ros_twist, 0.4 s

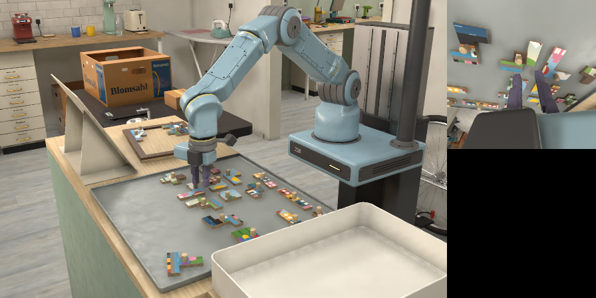R 661 177 932, 0 -1 -100, 43 -90 0, 21. Base. Camera 1135 1109 1417, -46 -81 -36, -86 50 -2

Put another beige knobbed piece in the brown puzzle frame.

twist: {linear: {x: 0.008, y: 0.027, z: -0.047}, angular: {x: 0.00, y: 0.00, z: -0.18}}
gripper: {position: 0.021}
cmd_vel: {linear: {x: 0.000, y: 0.000}, angular: {z: 0.000}}
